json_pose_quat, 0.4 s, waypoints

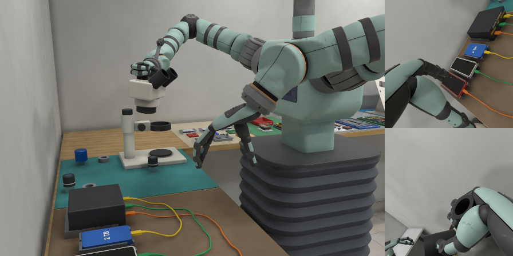R 457 -79 393, -20 98 -8, 98 20 -9, 3, tips 2 11 102, 14 28 68, 4 25 63. L 395 362 254, 1 0 -100, -94 34 -1, 81, tips 13 10 103, 18 -89 104, 3 -90 105. Base. Camera 632 945 464, -28 -93 -23, -96 29 -1
{"right": {"position": [0.457, -0.079, 0.393], "rotation": [0.546, -0.490, -0.547, -0.403], "gripper": 0.003, "thumb": [0.002, 0.011, 0.102], "index": [0.014, 0.028, 0.068], "middle": [0.004, 0.025, 0.063]}, "left": {"position": [0.395, 0.362, 0.254], "rotation": [0.001, -0.574, 0.819, -0.003], "gripper": 0.081, "thumb": [0.013, 0.010, 0.103], "index": [0.018, -0.089, 0.104], "middle": [0.003, -0.090, 0.105]}, "base": [0.000, 0.000, 0.000]}

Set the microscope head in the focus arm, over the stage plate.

{"right": {"position": [0.356, -0.089, 0.423], "rotation": [0.625, -0.346, -0.653, -0.253], "gripper": 0.004, "thumb": [0.003, 0.011, 0.102], "index": [0.015, 0.028, 0.066], "middle": [0.005, 0.027, 0.057]}, "left": {"position": [0.395, 0.362, 0.255]}}
